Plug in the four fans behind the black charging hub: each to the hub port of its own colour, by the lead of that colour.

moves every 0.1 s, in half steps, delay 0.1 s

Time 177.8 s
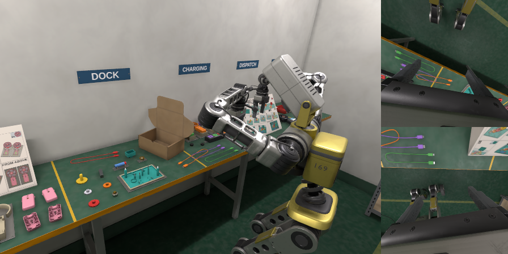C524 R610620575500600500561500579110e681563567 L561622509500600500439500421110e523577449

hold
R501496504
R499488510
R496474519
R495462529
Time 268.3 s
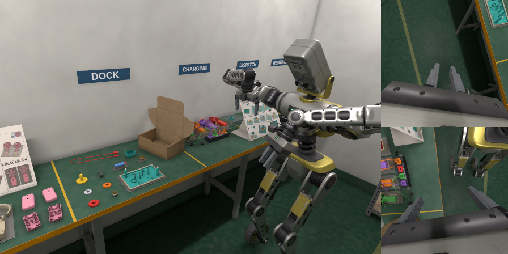C524 R581608549514598514572500430110e564572611 L575623437454588491480500598025e659555405

B567501513
B570501514
B572501515
B572501515
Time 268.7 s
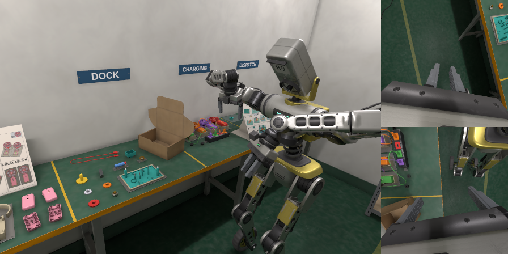C524 R555608532514598515574500433110e536572593 L553623420454588489476500597025e639555391

B572501514
B572501514
B571501514
B569501514
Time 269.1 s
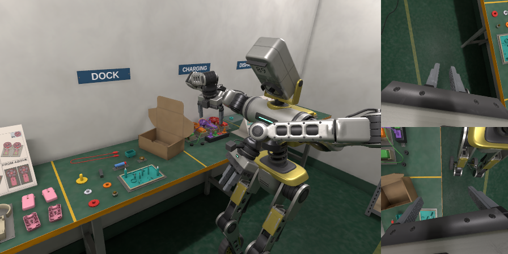C524 R528608511513598515577500436110e506572571 L531623399455588487472500596025e617555374

B566501514
B563501513
B559501512
B554500511
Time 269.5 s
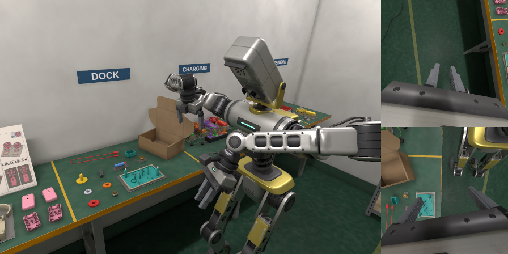C524 R503608491513598516580500440110e479572550 L511623379455588485468500595025e598555358

B549500510
B544500508
B538501507
B532500506
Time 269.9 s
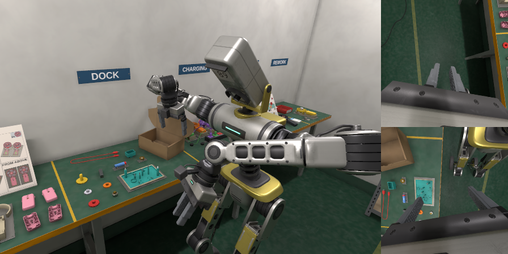C524 R485608476512598516581500442110e459572534 L496623364456588484465500594025e584555345

B525500505
B518500504
B510500503
B505500500
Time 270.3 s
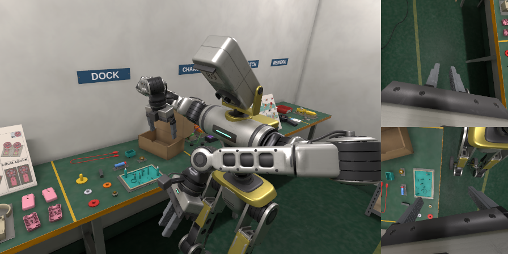C524 R476608467512598516582500443110e449572525 L489623356456588483464500593025e577555338

B506500491
B514500478
B525499464
R497502499 L494502499 B535499451
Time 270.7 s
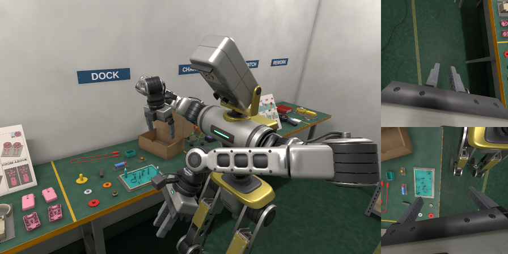C524 R474608468512598516581500441110e448572526 L484622356455588484466500594025e571555336

B542498441
L497500502 B547497433
B550497429
R498500501 B551497427
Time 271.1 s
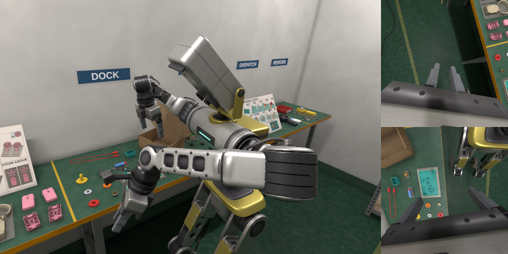C524 R463608472514598514570500428110e448572534 L453623360453588492483500599025e536555325

B550497428
B546497432
B541497440
B534498451
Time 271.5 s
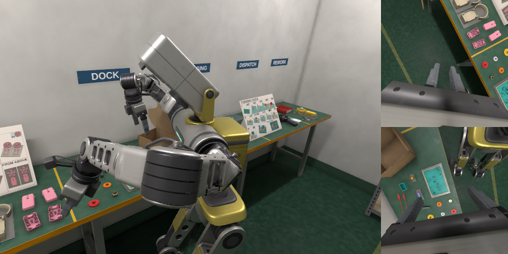C524 R451608479517598510553500415110e449572543 L417623373453588502504500600025e491555321

B526499463
R502500499501500502500 L503500498 B516499476
hold
R502498499 L503498498
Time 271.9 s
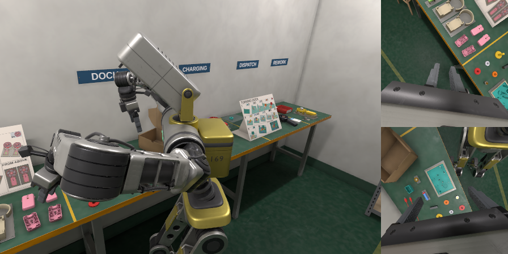C524 R444608485518598508542500409110e451572549 L398623383454588508516500599025e466555323

hold
hold
hold
hold
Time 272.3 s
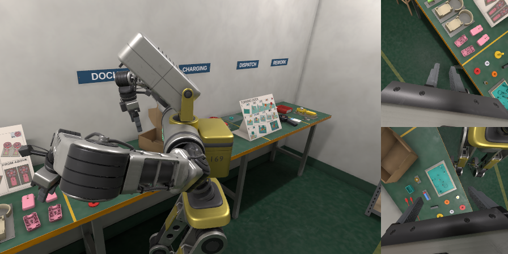C524 R445608485518598508542500409110e451571549 L399623383453588508516500599025e466555323

hold
R494506506502500499460
R487514516501500497460
R476524533501500494460
